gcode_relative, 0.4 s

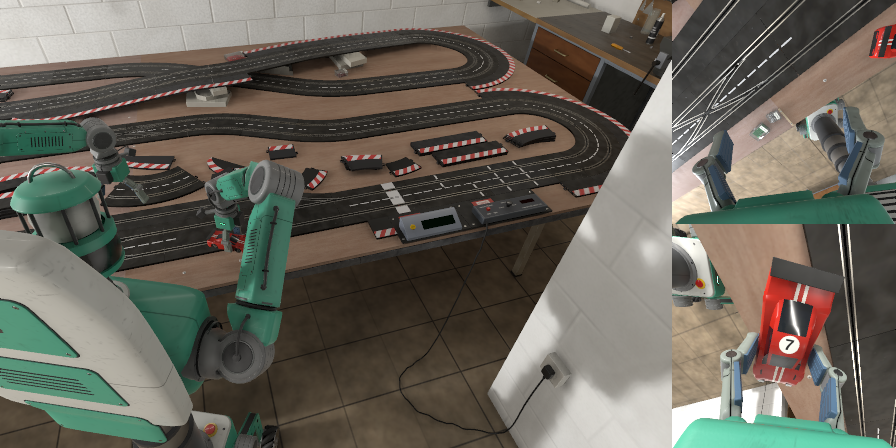R 511 -74 96, -1 -1 -100, 99 -12 0, 59. L 471 221 268, 0 0 -100, 0 -100 0, 116. Base. Camera -414 -524 1080, 73 9 -68, 14 -99 2

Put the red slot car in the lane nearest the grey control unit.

T1 G91 G1 X0.1 Y0.6 Z0.0 A0.0 B0.0 C0.0 S49.2
T2 G91 G1 X0.0 Y0.7 Z-0.2 A-0.1 B0.0 C0.0 S116.0
M100 (base) 13.9 -30.5 1.3
